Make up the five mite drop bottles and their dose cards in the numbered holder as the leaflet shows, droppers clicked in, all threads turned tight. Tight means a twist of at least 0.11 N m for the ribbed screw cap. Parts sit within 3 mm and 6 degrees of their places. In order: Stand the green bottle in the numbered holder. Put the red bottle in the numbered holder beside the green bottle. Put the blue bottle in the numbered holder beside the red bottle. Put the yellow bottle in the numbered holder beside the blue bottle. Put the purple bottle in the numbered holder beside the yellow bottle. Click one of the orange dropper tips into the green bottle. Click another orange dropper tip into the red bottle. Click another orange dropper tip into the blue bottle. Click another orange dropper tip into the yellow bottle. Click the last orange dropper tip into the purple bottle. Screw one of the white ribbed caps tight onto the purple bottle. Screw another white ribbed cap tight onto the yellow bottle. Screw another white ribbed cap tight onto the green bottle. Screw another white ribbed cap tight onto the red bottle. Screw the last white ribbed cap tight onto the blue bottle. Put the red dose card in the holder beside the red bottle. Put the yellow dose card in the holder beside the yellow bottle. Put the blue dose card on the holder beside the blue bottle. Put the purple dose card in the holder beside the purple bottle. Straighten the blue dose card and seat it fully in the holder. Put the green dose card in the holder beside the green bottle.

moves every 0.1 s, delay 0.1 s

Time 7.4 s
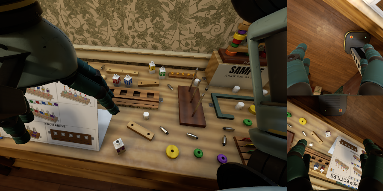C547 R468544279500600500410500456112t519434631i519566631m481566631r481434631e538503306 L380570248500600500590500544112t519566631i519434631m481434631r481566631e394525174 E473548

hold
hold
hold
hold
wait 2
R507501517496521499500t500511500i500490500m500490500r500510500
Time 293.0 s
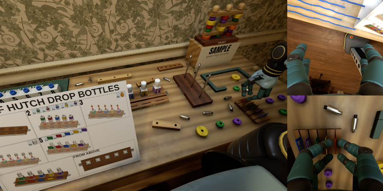C547 R627615355500600500471500596010t518487631i519513631m481513631r481487631e616556279 L379571241500600500587500550112t519566631i519434631m481434631r481566631e396527167 E470548

R500515501
R500513499t500506500i500495500m500495500r500505500
R501509498
R501506496t500506500i500495500m500495500r500506500
Rt500505500i500495500m500495500r500506500
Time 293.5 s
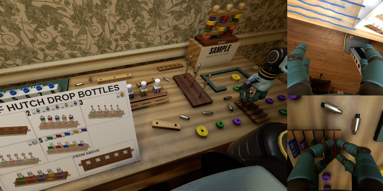C547 R627620355500600499470501595001t518492631i519509631m481509631r481492631e616556280 L379571241500600500587500550112t519566631i519434631m481434631r481566631e396527167 E470548

Rt500501499i500499499m500499499r500501499
Rt500504498i500494497m500494497r500506497
Rt500506497i500490495m500489495r500510495
Rt500506497m500490495
Rm500491496r500509496
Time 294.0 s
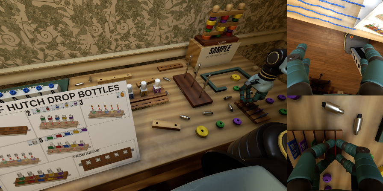C547 R627620354500600499470501595000t518494631i519508631m481507631r481493631e616557279 L379571241500600500587500550112t519566631i519434631m481434631r481566631e396527167 E470548

R500496499
R499481499
R496462499e501499497
R484442498501500500500e501500495
R470429496
R451427494501500501500
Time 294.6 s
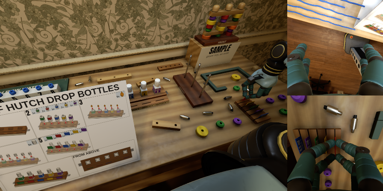C547 R625608354500600500470500595000t518494631i519508630m481507631r481493631e617556278 L379570241500600500587500550112t519566631i519434631m481434631r481566631e396527167 E470548

R437433492
R424444491501501501500e499485506 Le500500500
R415455490e497487513
R409466489e495491520
R405474489500500501500
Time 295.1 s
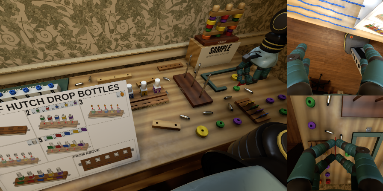C547 R599585352500600503471498596000t518494631i519508630m481507631r481493631e616552281 L379570241500600500587500550112t519566631i519434631m481434631r481566631e396527167 E470548

R404482489
R403487488500500501500
R401493488
R401497488501501502500
R401502488
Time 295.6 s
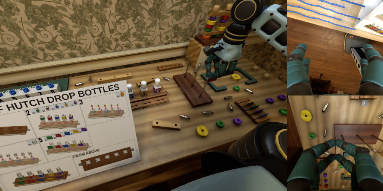C547 R562579349501600503471497596000t518494631i519508630m481507631r481493631e610551297 L379570241500600500587500550112t519566631i519434631m481434631r481566631e396527167 E470548

R401506488
R402510488e447499558
R402513488501500502500
R403517488
R404522488
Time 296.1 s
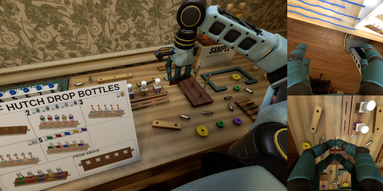C547 R524582345500600504472496596000t518494631i519508630m481507631r481493631e590551320 L379570241500600500587500550112t519566631i519434631m481434631r481566631e397527167 E470548

R405528488501500502500
R407534489502501502500
R412542489e425511522
R419551489
R435559491502500502500
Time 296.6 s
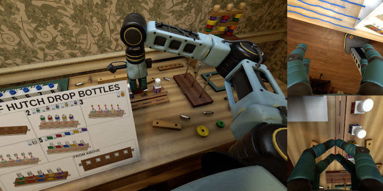C547 R489594342500600505473495596000t518494631i519508630m481507631r481493631e561554332 L379570241500600500587500550112t519566631i519434631m481434631r481566631e397527167 E470548

R452561493
R472546495
R487527497
hold
hold
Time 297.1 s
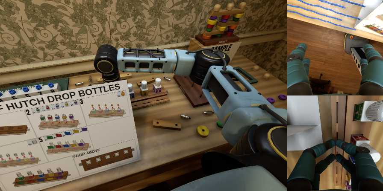C547 R473611340499600507473493596000t518494631i519508630m481507631r481493631e551560333 L379570240500600500587500550112t519566631i519434631m481434631r481566631e397527167 E470548

R500502499
hold
R500501500
R499505502
R498509504501499501500
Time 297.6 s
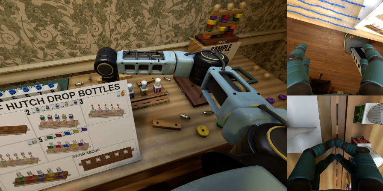C547 R473612340498600507473493596000t518494631i519508630m481507631r481493631e550560333 L379570240500600500587500550112t519566631i519434631m481434631r481566631e397527167 E470548

R498511504
R499510503
R501509501500499500500
R501509501
R501509501
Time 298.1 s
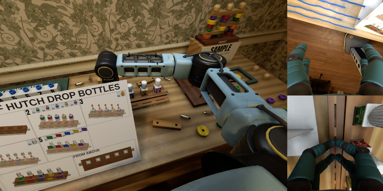C547 R472616342498600507472492596000t518494631i519508630m481507631r481493631e550562332 L379570240500600500587500550112t519566631i519434631m481434631r481566631e397527167 E470548

R501510503
R501508502
R501505502
hold
R501502500
